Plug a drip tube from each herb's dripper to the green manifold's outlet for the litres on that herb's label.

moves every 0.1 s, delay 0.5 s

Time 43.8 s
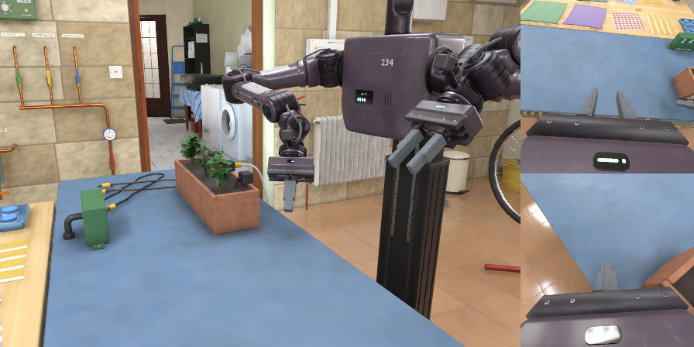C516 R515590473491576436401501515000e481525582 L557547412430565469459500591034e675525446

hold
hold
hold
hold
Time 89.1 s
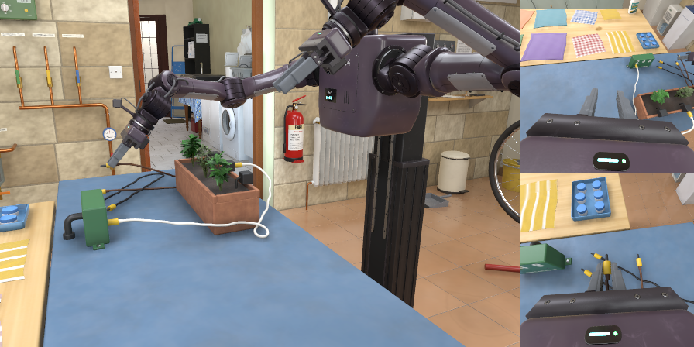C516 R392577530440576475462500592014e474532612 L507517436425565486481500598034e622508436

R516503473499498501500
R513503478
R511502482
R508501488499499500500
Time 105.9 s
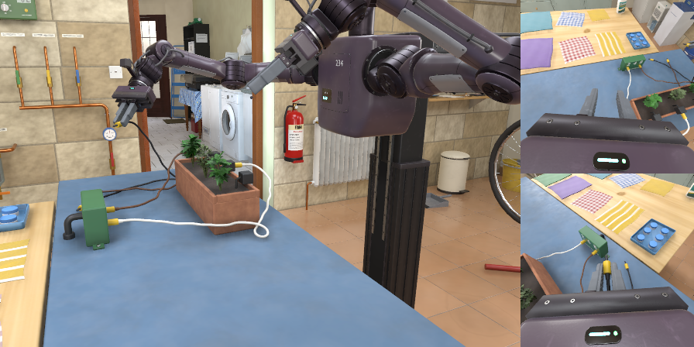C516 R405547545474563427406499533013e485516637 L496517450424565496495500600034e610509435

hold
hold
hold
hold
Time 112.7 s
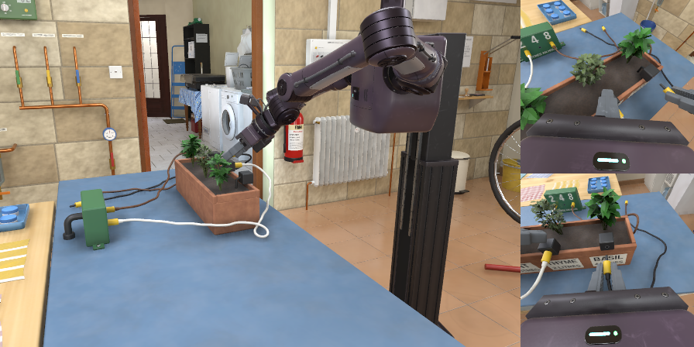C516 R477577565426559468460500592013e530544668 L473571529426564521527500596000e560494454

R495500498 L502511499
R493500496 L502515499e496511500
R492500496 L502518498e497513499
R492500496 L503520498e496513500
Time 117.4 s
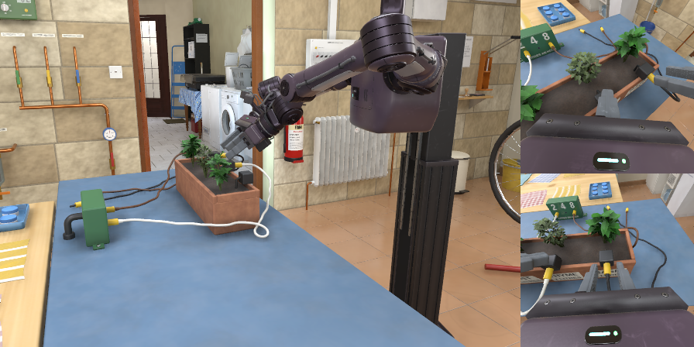C516 R470570563427559467459500591034e526544664 L476569531426564521527500596000e561497453

R461481494501500498500 L500488453500496500500
R469484495501500499500 L500493449500496500500
R478488497 L500496448500496500500
R486492499500500500500 L500498448499496500500
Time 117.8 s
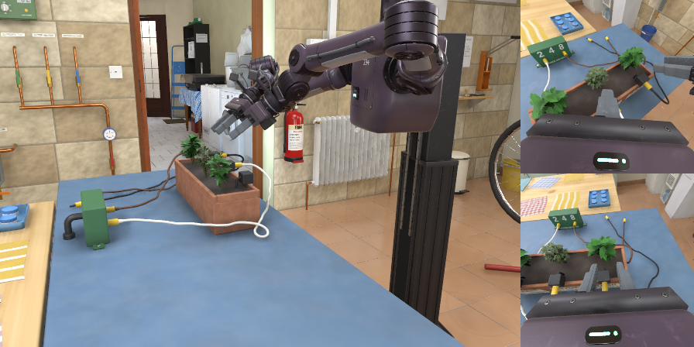C516 R458555562429562468459500591034e518539654 L479552521425564518524500597000e573491448

R493496500 L500499449499496500500
R498498501 L500498452500496500500
R501499502500500500500 L500497459500496500500
L500497467
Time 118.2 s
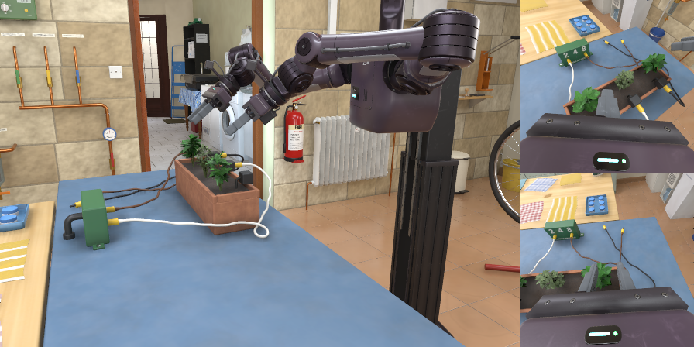C516 R443548560430564469459500591034e514533648 L478548499425564514518500598000e589498442

L500498477500498501500
L501498485
R501500501 L501498493499499500500
L501499498
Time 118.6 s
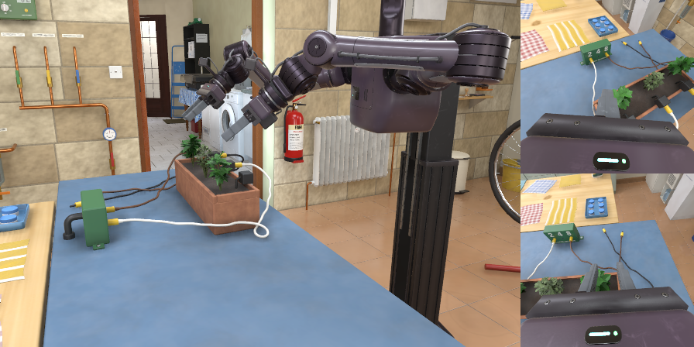C516 R441547559430565469459500591034e513532646 L478548480424564510513500599000e597504440

hold
hold
hold
hold
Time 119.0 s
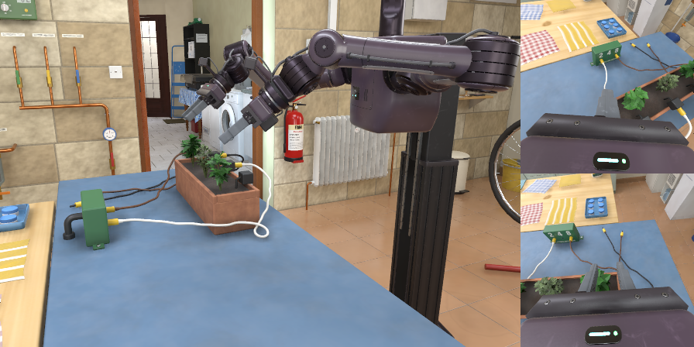C516 R441547559430565469459500591034e513532647 L478547470424564508510500599000e602507440

L501499502
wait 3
B503501500
B511502501
B521505502
B531507502
B538509502
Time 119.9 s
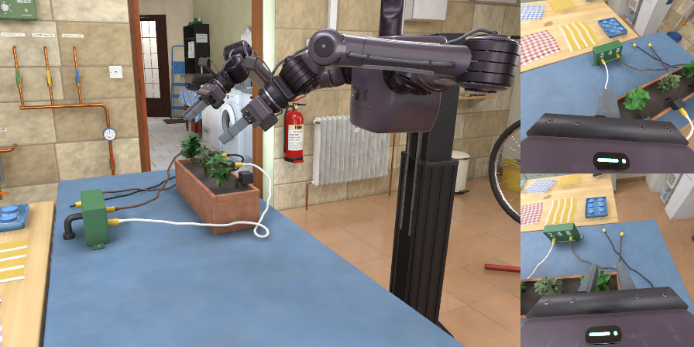C516 R441547559430565469459500591034e513532646 L477547470424564507510501599000e602506440

B542509503
B543509504
B541509503
B536508503
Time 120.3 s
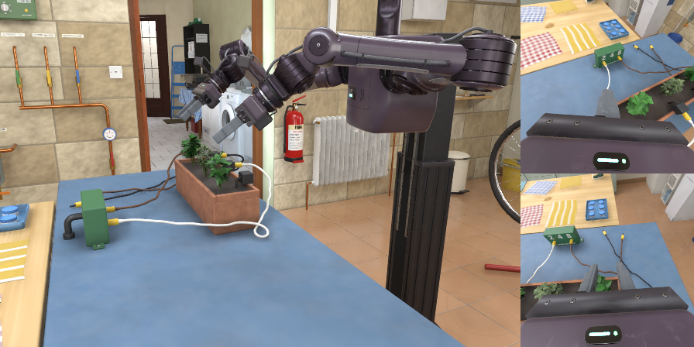C516 R434547556430564468459500591034e505532643 L470547466423564507510501600000e594506437

B528506502
B519504502
B509502501
hold
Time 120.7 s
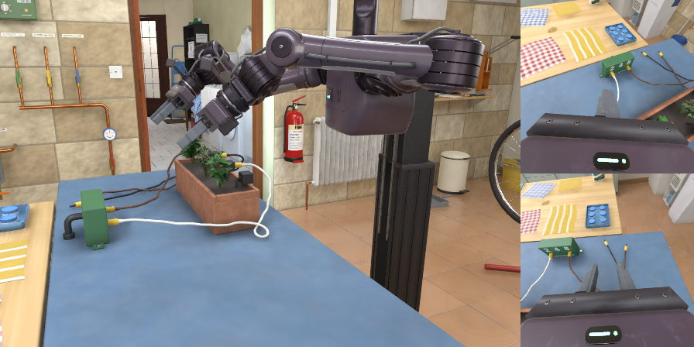C516 R417548547431565468458500591034e491532637 L455548458424564506509501600000e582506431

hold
hold
hold
hold
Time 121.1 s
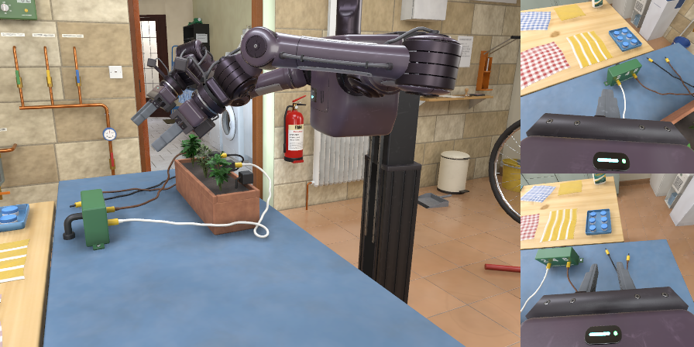C516 R407548542431565467457500590034e477532631 L445548453424564506508501600000e570507426

hold
hold
R502498502
hold
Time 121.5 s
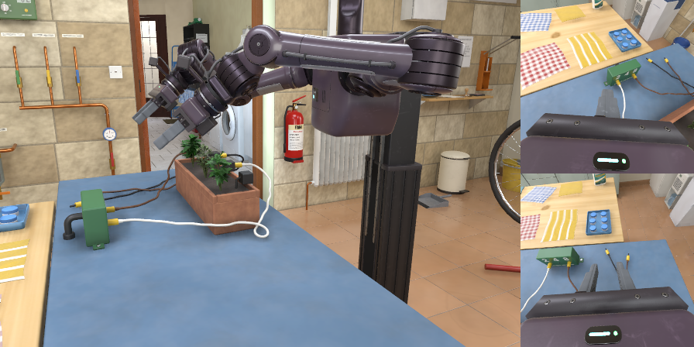C516 R408547542431564467457500590034e478532631 L446547454423564506508501600000e570506426

hold
R499502502
R496506503500501500500
R491512505500503501500
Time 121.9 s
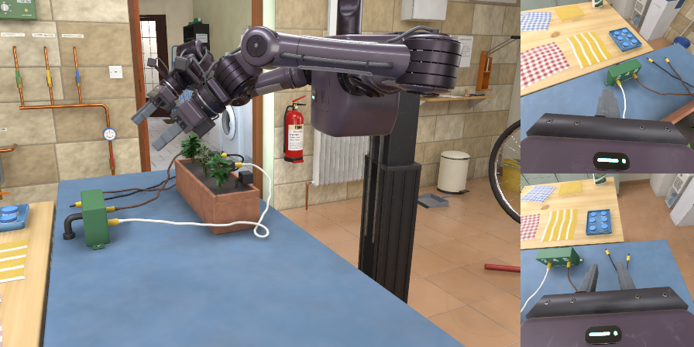C516 R407547542431565467457500590034e478532631 L446547453423564506508501600000e570506426

R486518506499505501500
R481525508499506502500
R476531510499507502500
R473536511499508502500
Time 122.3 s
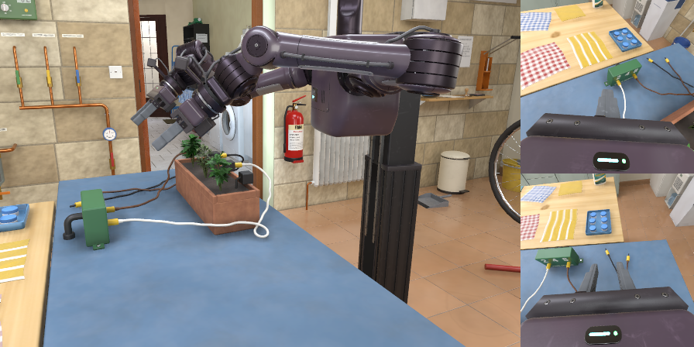C516 R406549542431565468458500591034e478532631 L445547453423564506508501600000e570506426

R470539512499509503500
R471539511499509503500
R473538510499508503500
R476536507499506503500
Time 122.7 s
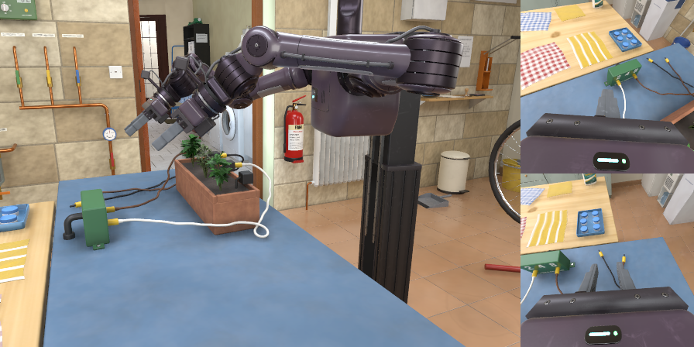C516 R398560545427563474466500594034e479536632 L445547453423564506508501600000e570506426

R480533505499504502500
R485527503500502501500
R490520502500501501500
R494513500
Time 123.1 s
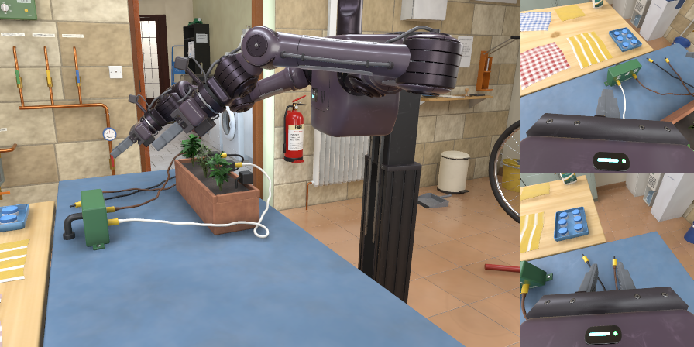C516 R386575549423561482477500597034e480538631 L445547453423564506508501600000e570506426

R497508500
R499504501
hold
hold
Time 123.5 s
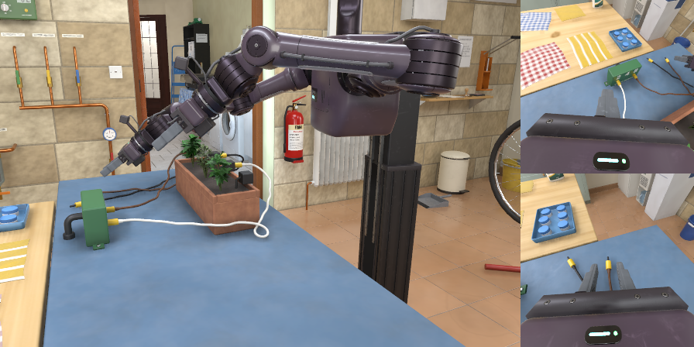C516 R377590551420559486483500599034e479540625 L445547453423564506508501600000e570506426

hold
R496506500
R490514500500501500500
R486519499
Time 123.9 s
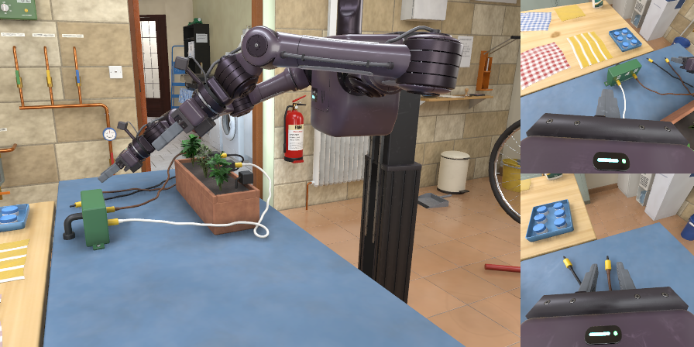C516 R376592551420559486483500599034e479541623 L445547453423564506508501600000e570506426

R486519499
R490514499
R495508500
hold
hold
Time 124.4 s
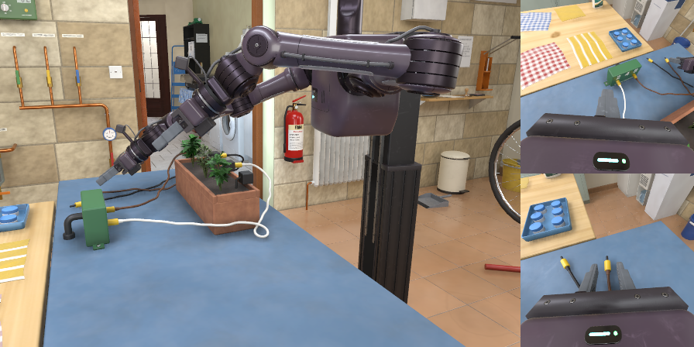C516 R372597550420559487484500599034e479542617 L446547453423564506508501600000e570506426

R502499502500500500466
hold
hold
R501499501
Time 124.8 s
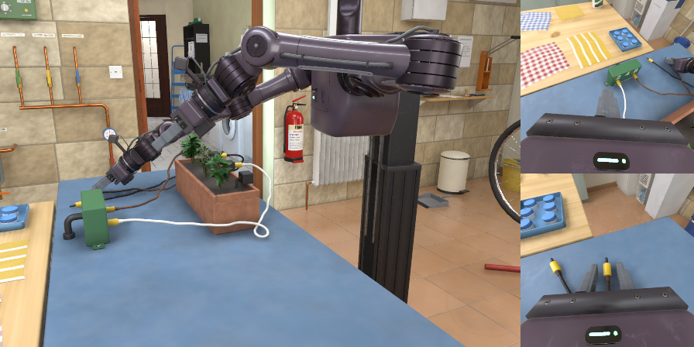C516 R368602550420559487484500599034e479542612 L445547453423564506508501600000e570506426

hold
hold
hold
hold
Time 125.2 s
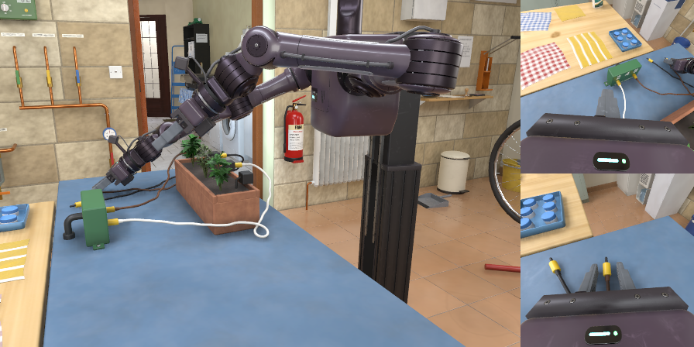C516 R368603550420559487484500599029e479542612 L445547453423564506508501600000e570506426

hold
R501495501
R501490501
R501481502
R502473502
R502463501
R501457501
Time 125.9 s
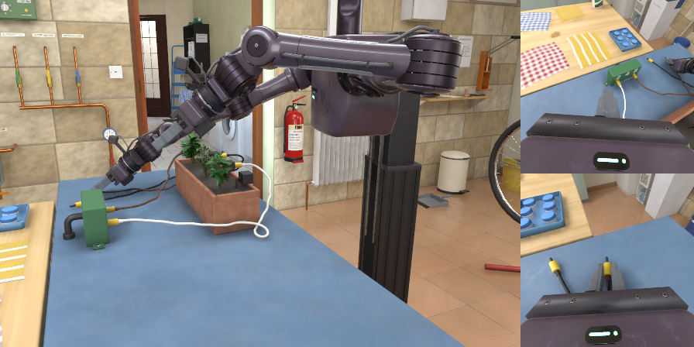C516 R368603550420559487484500599013e479542612 L445547453423564506508501600000e570506426

R501451501
R501449501
R501447501
R500447502
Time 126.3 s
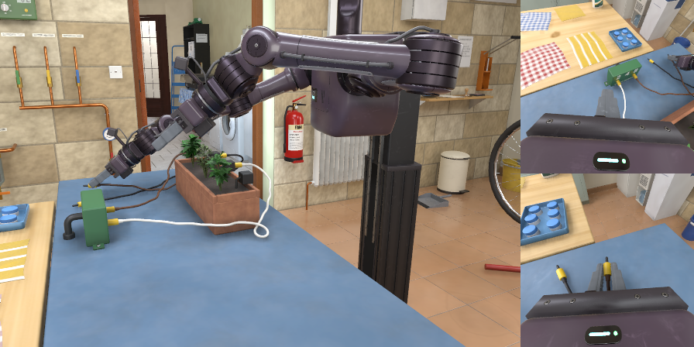C516 R368595550420559487484500599013e478540615 L445547453423564506508501600000e570506426

R501449502
R501453501
R501464501
R501477501
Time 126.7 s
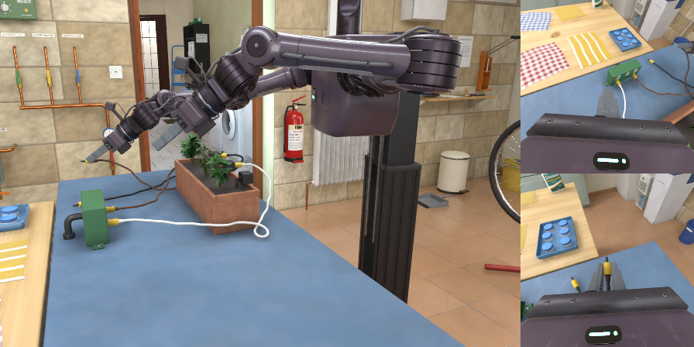C516 R368575550420559487484500599013e476533619 L445547453423564506508501600000e570506426

R501490502
R501496502
hold
hold
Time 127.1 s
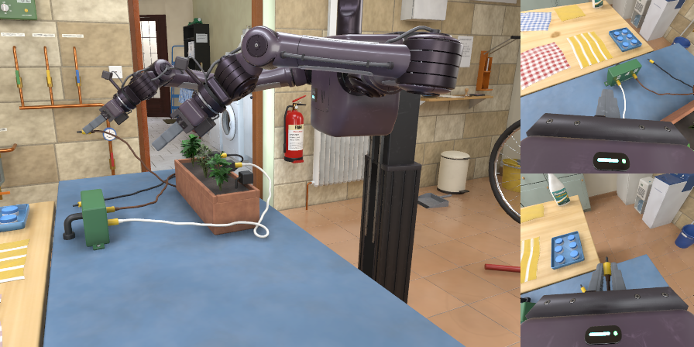C516 R368553550420559487484500599013e474525619 L445547453423564506508501600000e570506426

R501499501
hold
B496503500
B489509500
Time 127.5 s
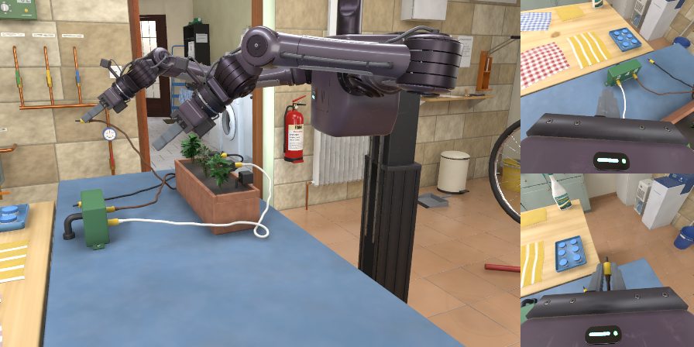C516 R368547550420559487484500599013e473523618 L445547453423564506508501600000e570506426

B480517500
B472523500
B466528500
B460533500
B456537500
B453540500
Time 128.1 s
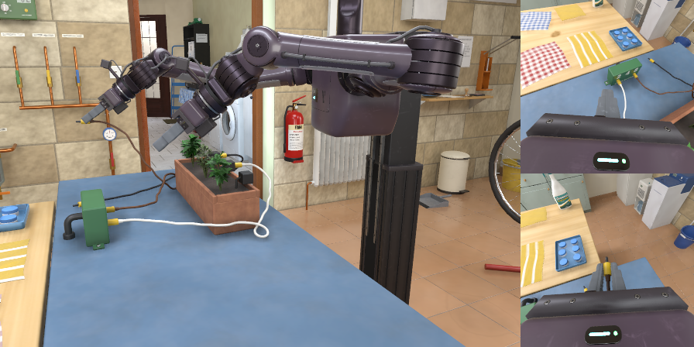C516 R369548549420559487484500599013e476523617 L447548453424564506508501600000e573507425

B450542500
B449542499
B449542499
B451541500
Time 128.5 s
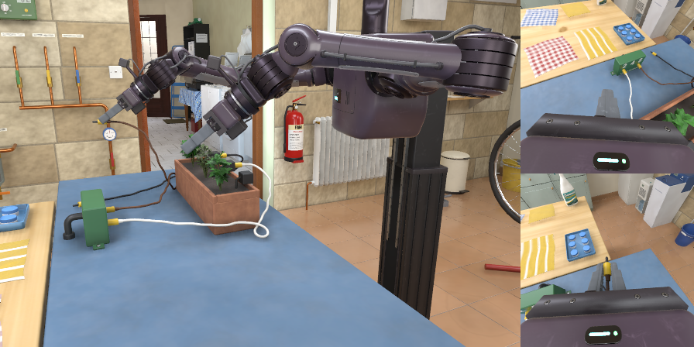C516 R390547538420559487484500599013e498523604 L467547442423564506508501600000e595507412

B453538500
B458535500
B463530500
B469525500
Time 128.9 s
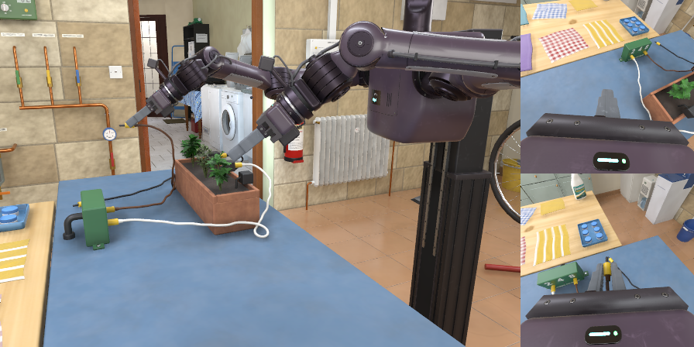C516 R415547524420559487484500599013e523523590 L492547427423564506508501600000e620507398

B476520500
B485514500
B492507500
hold
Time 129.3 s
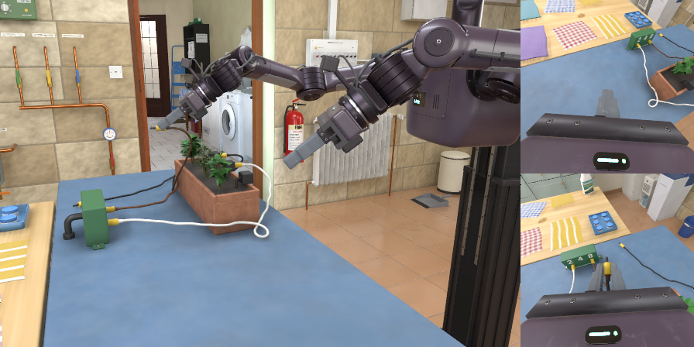C516 R435547513420559487484500599013e540523581 L513547416423564506508501600000e637506389

hold
hold
hold
hold
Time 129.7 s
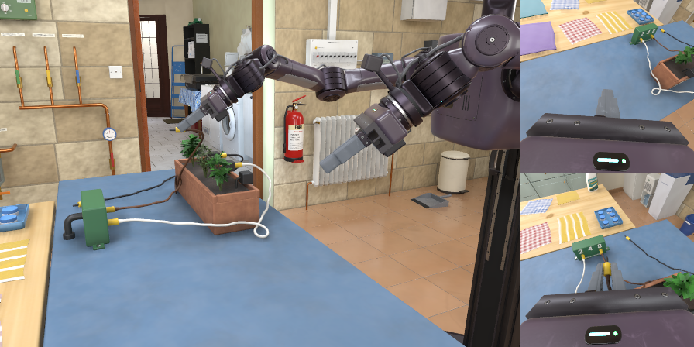C516 R448546506420559487484500599013e553523573 L525547409423564506508501600000e649506382

hold
hold
hold
hold
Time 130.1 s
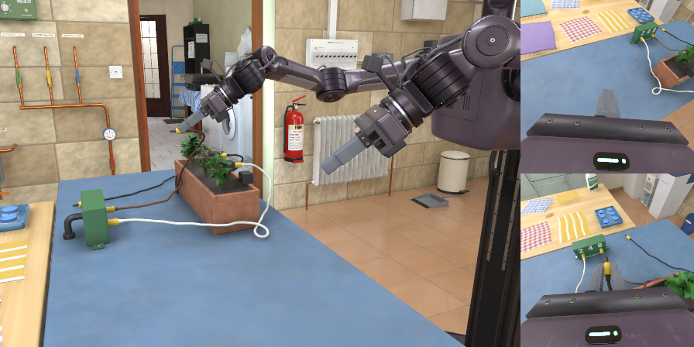C516 R447547506420559487484500599013e553523573 L525547409424564506508501600000e650506381

hold
hold
hold
hold
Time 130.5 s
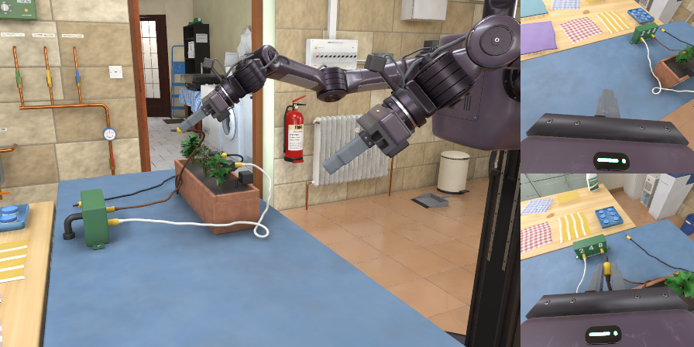C516 R448547505420559487484500599013e554523573 L525547409423564506508501600000e650506381

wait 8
R505497500 L499500506500502500500
R510495500500499500500 L496502512500503500500
R519493503500498500500 L493504520500506500500
R528493506500497500500 L489506529500509500500
R538495511500496500500 L485509539500512500500
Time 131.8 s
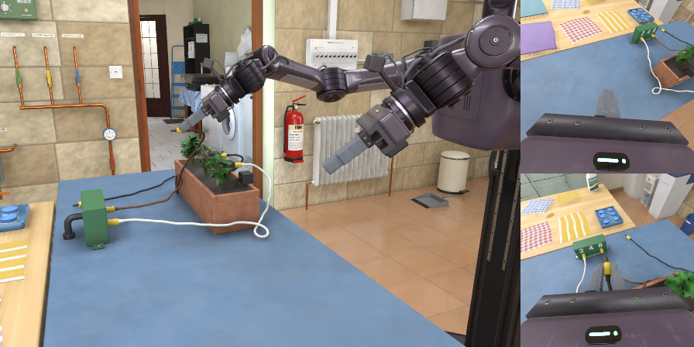C516 R448547506420559487484500599013e554523573 L525547409423564506508501600000e650506381

R545497516500495499500 L482511545500515500500
R548500519500495499500 L481512548500516500500
R549504520500496499500 L480512550500516501500e459490510
R547511518500496499500 L480513550500516501500e458489513
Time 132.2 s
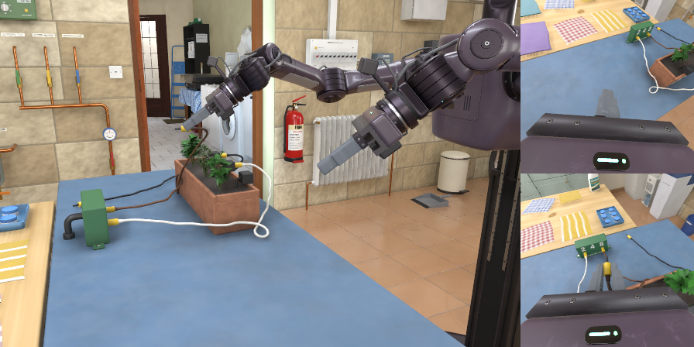C516 R452545505420559486482500598013e554524576 L523549413424564510514500599000e647505381

R545518515500495500500 L481513549500516500500
R542526511500495500500 L481513549500516500500
R539532506500495499500 L480512550500516500500
R534536498500495499500 L481513548500515500500
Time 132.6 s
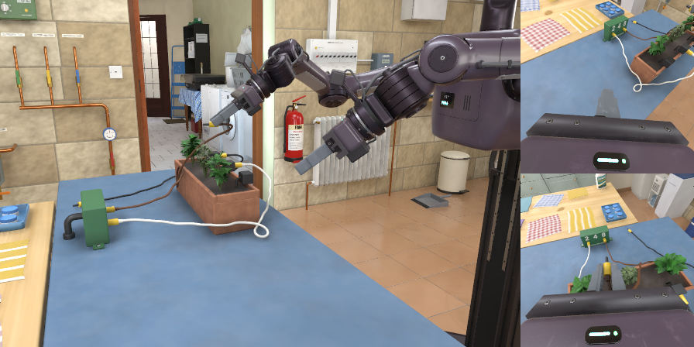C516 R470544511421558480475500597013e558529590 L515554432428565526534500594000e634502383

R529538492500495500500 L482513545501514500500
R523536486500496500500 L483514539501512501500
R516530481499496500500 L485515533500510501500
R508523480499497500500 L487516526500506500500
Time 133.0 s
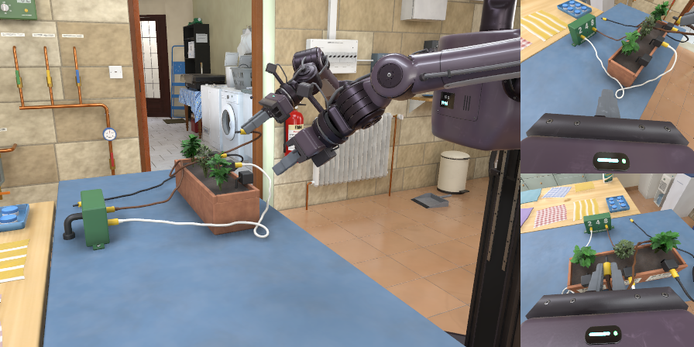C516 R490551518423558475469500595013e567535604 L506560454437565543556500583000e616498390

R502515483500498500500 L489516520500503500500
R499508489 L492514514
R497503495 L494511509e488504514
L496508505e491503511
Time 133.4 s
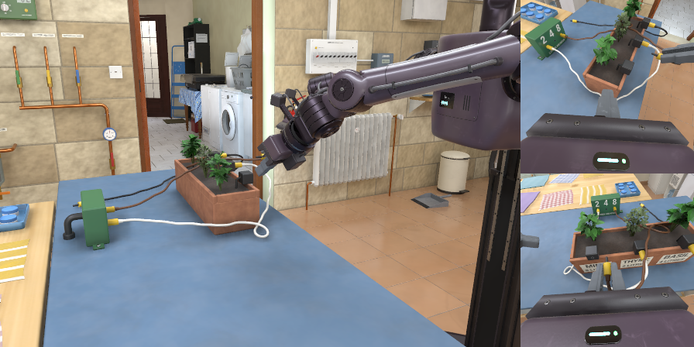C516 R503569513425559469461500592013e574542611 L496567475448564556574500568000e596502403

R501499499 L498504503
L500502501
R501499500
hold
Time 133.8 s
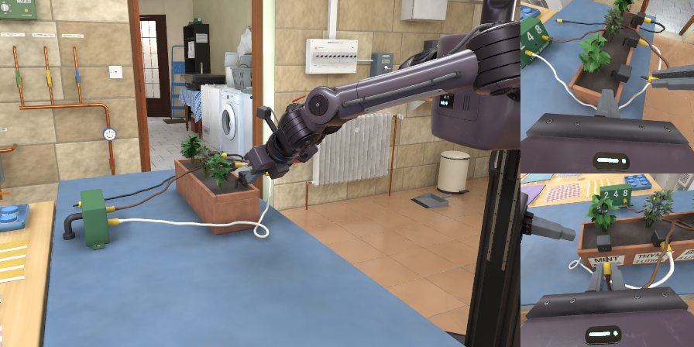C516 R503576507426559467459500591013e574543608 L492574483451565559577500564000e591505408

hold
hold
hold
hold
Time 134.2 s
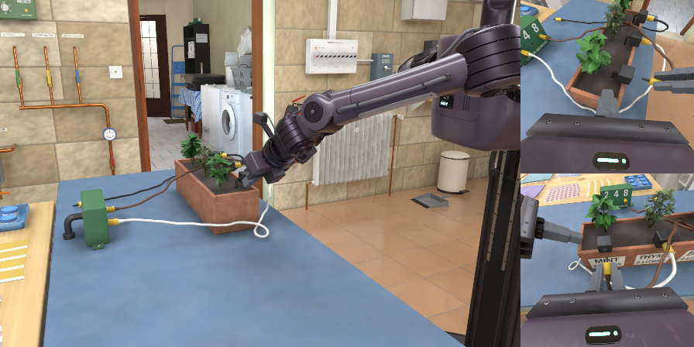C516 R503576507426559466459500591013e573544608 L490576485451564559577500564000e589505411

L502499499
hold
L501499499
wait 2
R500499499 L501501501500501500500
R499499498 L501504501
R499500498 L500506500
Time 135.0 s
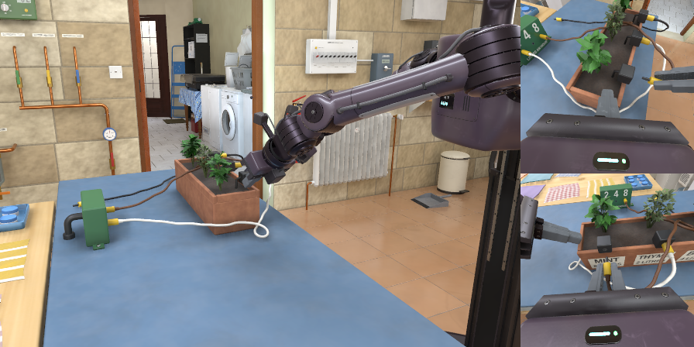C516 R503576507426559466459500591013e573544608 L490576485451564559577500564000e589505410

R499500498 L500505499
R498499498 L501504500
R498499498 L502506500
R496500497 L502509500
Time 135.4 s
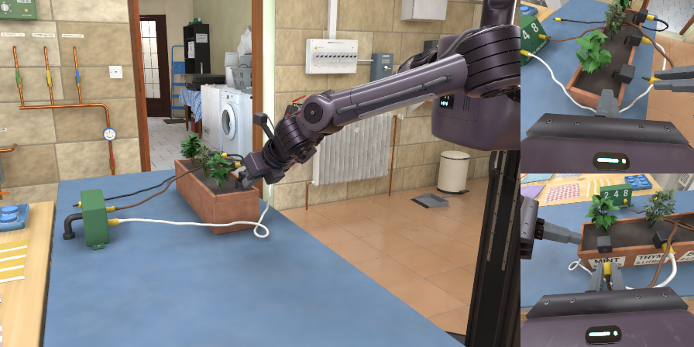C516 R502576507426559466459500591013e573544607 L490577485452564559577500563000e589506411

R493500496 L502513499
R492500496 L502516499
R492500496 L503518498
R492500497 L504519498
